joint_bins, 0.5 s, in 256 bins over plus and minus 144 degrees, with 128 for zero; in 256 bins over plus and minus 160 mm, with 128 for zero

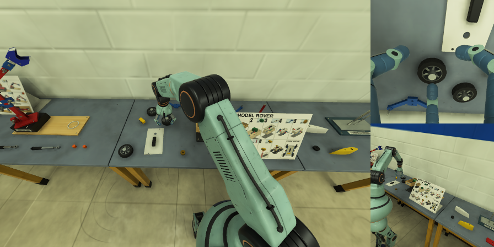R joints -27 51 69 -1 55 -35, 569 292 149, 2 3 -100, 47 88 4, 69, tips 0 -42 147, 37 21 147, -37 21 146. Torso joints 322. Base. Camera 44 205 767, 62 -4 -78, -7 -100 0

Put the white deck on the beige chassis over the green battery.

120 133 125 126 127 116 123 128 128 128 128 128 128 128 128 128 128 128 128 128
